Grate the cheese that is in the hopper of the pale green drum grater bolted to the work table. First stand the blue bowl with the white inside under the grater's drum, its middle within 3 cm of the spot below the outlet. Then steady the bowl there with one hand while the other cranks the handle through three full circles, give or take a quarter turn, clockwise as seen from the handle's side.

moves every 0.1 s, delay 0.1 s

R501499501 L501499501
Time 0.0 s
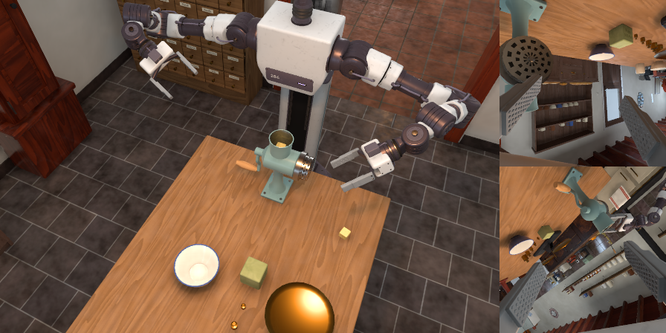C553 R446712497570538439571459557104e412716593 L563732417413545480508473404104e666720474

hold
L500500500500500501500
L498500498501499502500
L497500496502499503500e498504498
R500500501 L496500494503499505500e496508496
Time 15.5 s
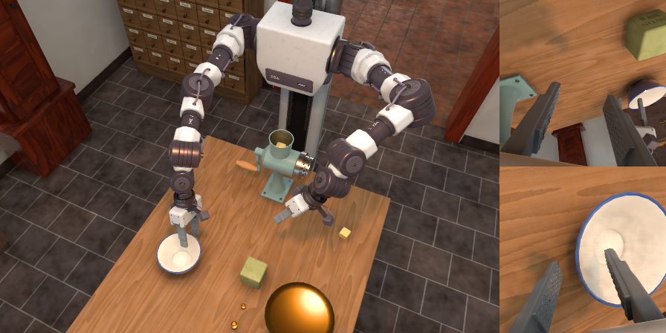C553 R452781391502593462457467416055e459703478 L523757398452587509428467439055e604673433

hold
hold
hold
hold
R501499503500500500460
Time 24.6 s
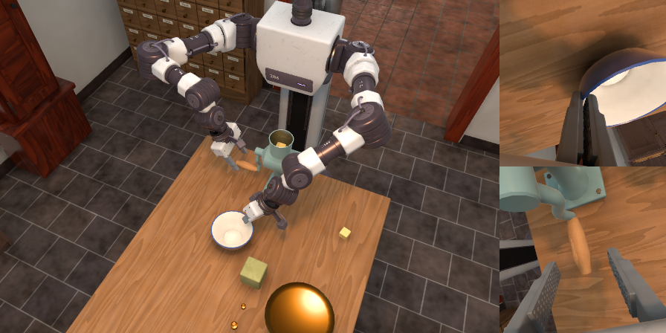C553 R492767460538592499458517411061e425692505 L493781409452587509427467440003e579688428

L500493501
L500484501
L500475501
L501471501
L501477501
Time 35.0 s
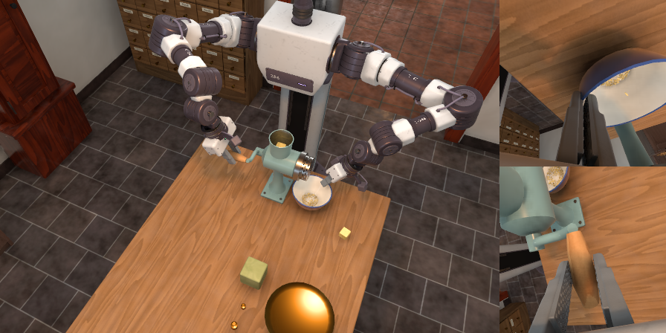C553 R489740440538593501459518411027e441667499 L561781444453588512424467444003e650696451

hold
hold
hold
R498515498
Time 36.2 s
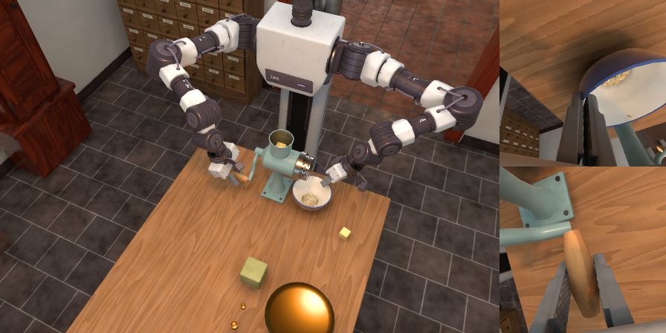C553 R492774445538593500458517411028e435685496 L561781444453588512424467444003e650696452

R522526551
R525512556
R525499556e492501509
R525483555
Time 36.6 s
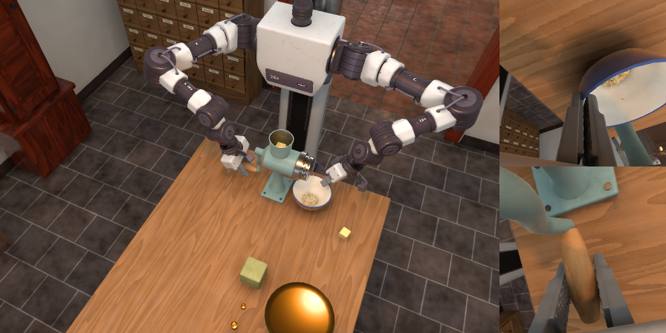C553 R500783463538593500458517411028e430694499 L561781444453588512424467443003e650696452

R522470549
R518458539
R512449528
R507442516
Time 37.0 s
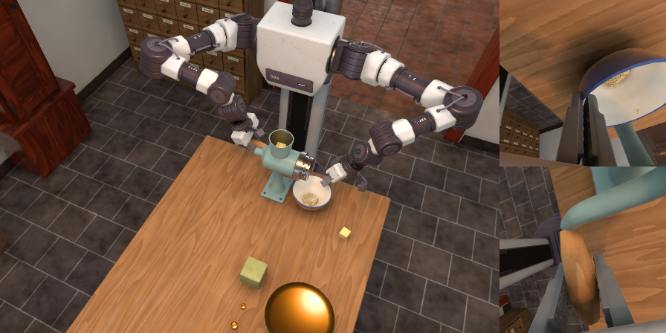C553 R508771480538593501458518411027e428687503 L561781444453588512424467444003e650696451

R502439505e502454518
R497438495
R493439486
R488442476
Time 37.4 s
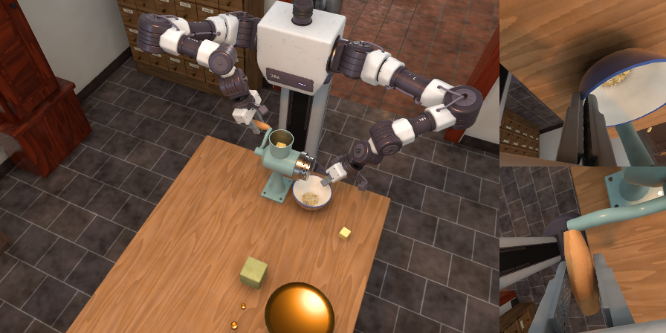C553 R509749482538593502459518411028e428671509 L561781444453588512424467444003e650696451

R485447469
R481458461e511477505
R478468454
R475482448
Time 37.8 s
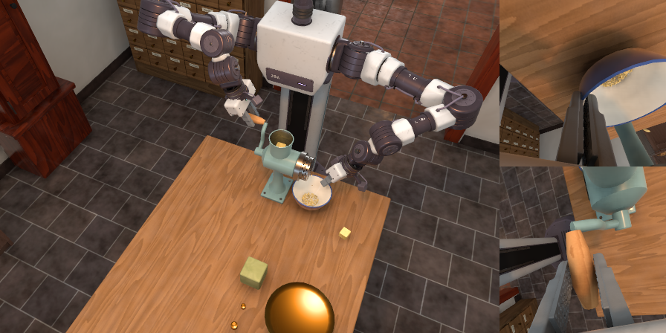C553 R503730470538592503459519411027e431660514 L561781444453588512424467444003e649696451

R474497445
R473514443
R474527448
R478542458e511520475
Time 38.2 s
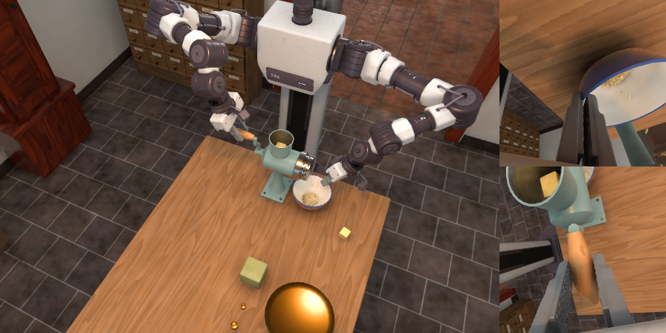C553 R494729450538592502459519411027e438658507 L561781444453588512424467444003e649696451

R483551469e505526478
R490558483e498532482 L499499501
R495562494
R501566506
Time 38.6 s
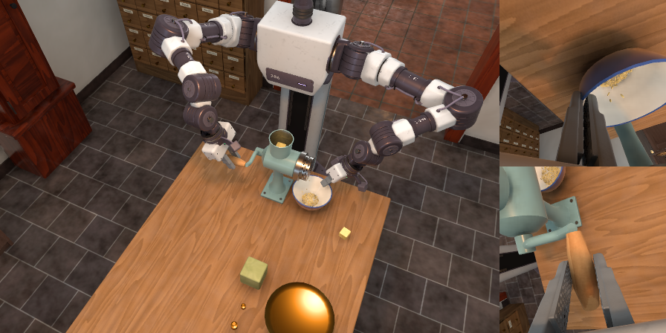C553 R489747438538593501459518411027e441666498 L561781444453588512424467443003e650696451

R506563517
R511558527
R514553535e487534501
R518544543e488527504
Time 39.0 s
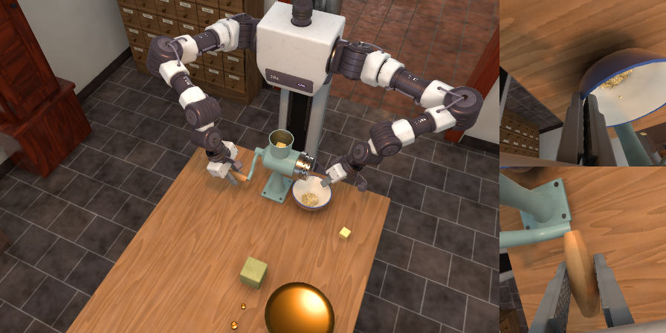C553 R491771442538593500459517411028e436681496 L561781444453588512424467444003e650696451

R520534547
R519521545
R515510536
R510504525
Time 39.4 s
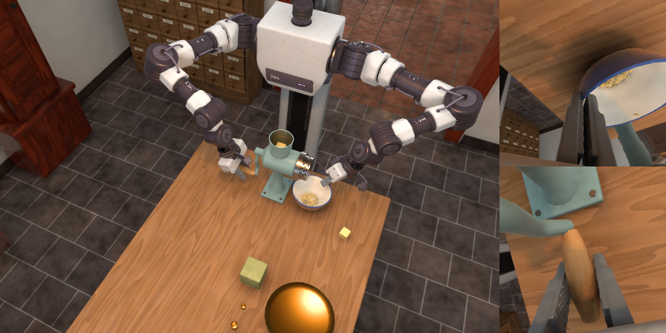C553 R498782458538593500458517411028e432690498 L561781444453588512424467443003e650696451

hold
hold
hold
hold
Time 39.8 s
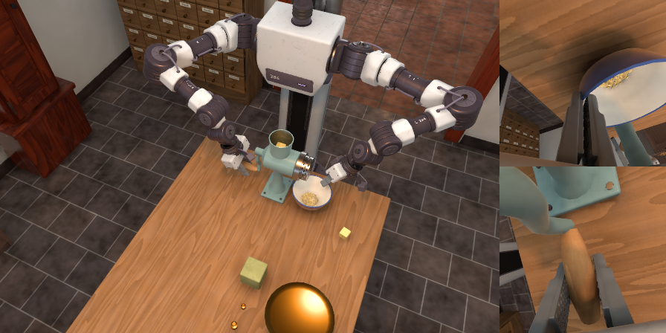C553 R499783461538593500458517411027e430691499 L561781444453588512424467443003e650696451

hold
hold
R501501505500500500518 L500500501500500500529
hold
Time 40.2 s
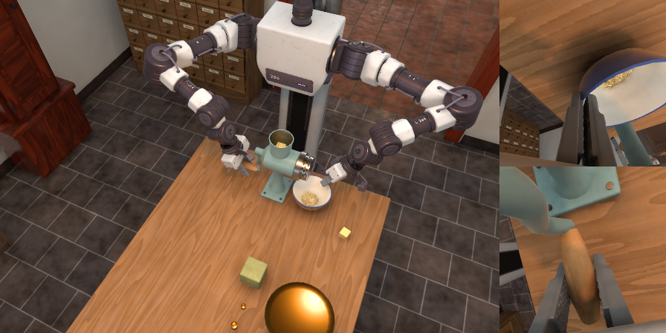C553 R499783461538593500458517411027e430691499 L561781444453588512424467443003e650696451

hold
R499500502
L499499501
hold
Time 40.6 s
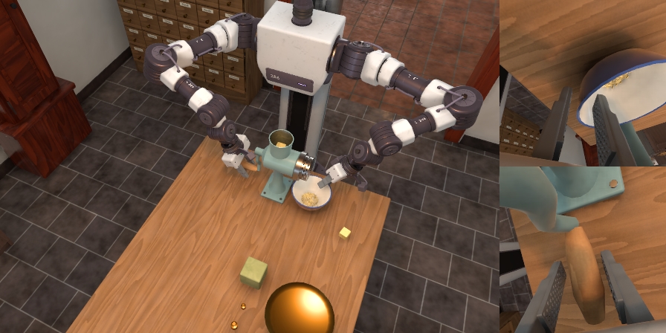C553 R500783462538593500458517411045e430691499 L561781444453588512424467443032e650696451

R499499501 L500498502499500500503
R495489501 L505490500
R490476501500500500510 L512477498500500500510
R483462501 L519463496
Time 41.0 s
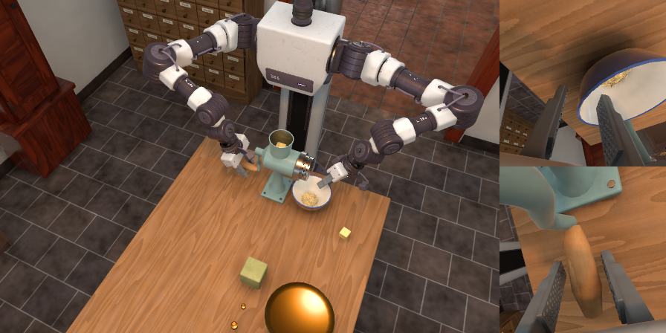C553 R498781462538593500458517411045e430690500 L562779443453588512424467444039e651696452

R477454502500500500526e492468520 L526456495500500500526
R473452502 L530454494
R471455502500500500522 L531456493500500500528
R473463501 L528463494
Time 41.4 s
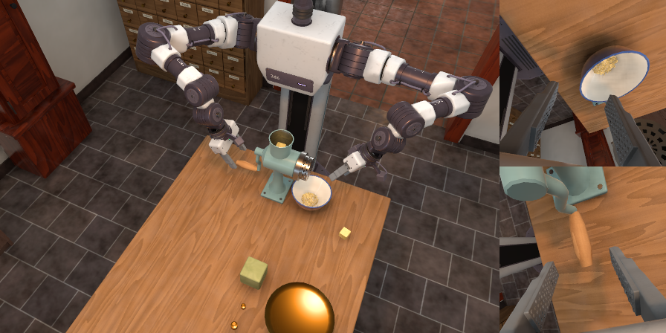C553 R489763462538593500458517411071e426679508 L573762441453587511425466444065e659695461

R478471500 L522472495
R487482500 L513483497
R495492501 L505492499
hold
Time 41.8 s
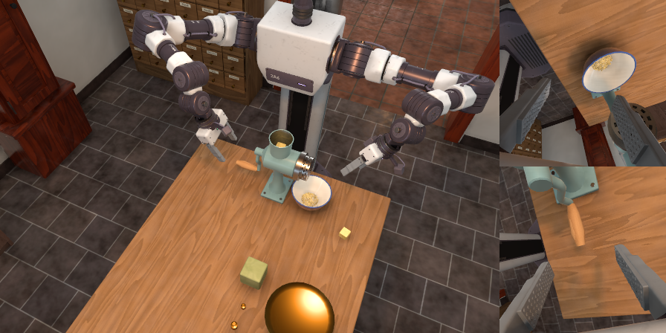C553 R482753462538593500458517411080e424672515 L581752439453587511425466443080e663696467

hold
hold
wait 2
R499500502
L499500501
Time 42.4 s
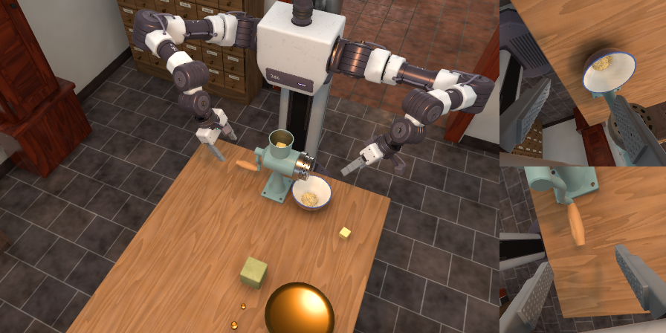C553 R482753462538593500458517411080e424672515 L581752439453587512425467443080e663696467

R498500501
R499500501
hold
hold
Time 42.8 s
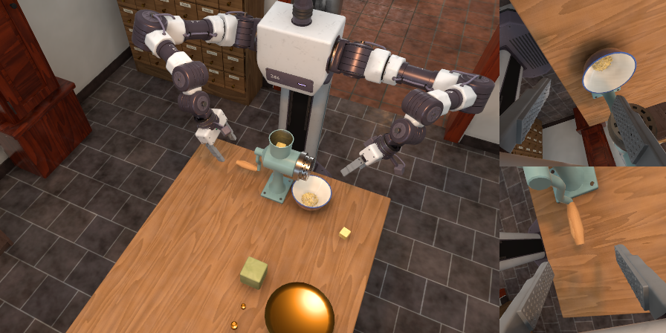C553 R481753462538593500458517411080e424672515 L580752439453587512424467443080e663696466

hold
hold
hold
hold
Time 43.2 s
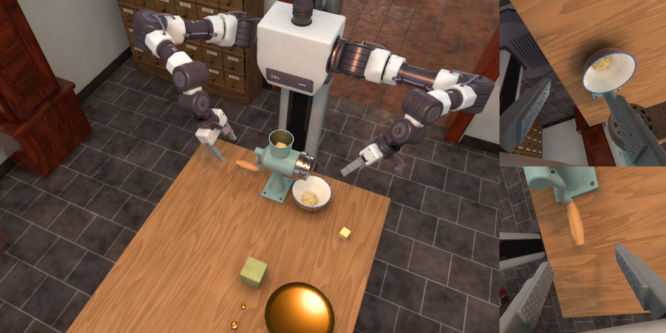C553 R481753462538593500458517411080e424672515 L581752439453587512424467443080e663696466

hold
hold
hold
hold
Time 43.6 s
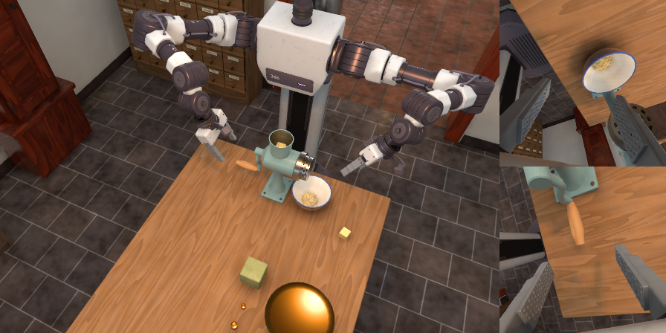C553 R481753462538593500458517411080e424672515 L581752439453587512424467443080e663696466

done
